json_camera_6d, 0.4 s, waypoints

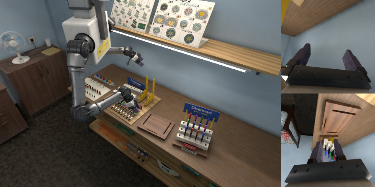R -27 117 1341, 49 72 48, 17 -62 76, 32. L 10 -305 1745, 72 51 46, -5 -63 77, 94. Base. Camera 1171, -1 -78 -63
{"right": {"position": [-0.027, 0.117, 1.341], "rotation": [-0.853, 0.295, 0.430, 0.170, -0.623, 0.764], "gripper": 0.032}, "left": {"position": [0.010, -0.305, 1.745], "rotation": [-0.689, 0.582, 0.431, -0.049, -0.631, 0.775], "gripper": 0.094}, "base": [0.000, 0.000, 0.000]}

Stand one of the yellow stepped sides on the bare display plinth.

{"right": {"position": [-0.028, 0.117, 1.342], "rotation": [-0.854, 0.294, 0.430, 0.169, -0.624, 0.763], "gripper": 0.032}, "left": {"position": [0.009, -0.305, 1.745], "rotation": [-0.690, 0.582, 0.430, -0.050, -0.631, 0.774], "gripper": 0.094}, "base": [-0.018, 0.009, 0.251]}
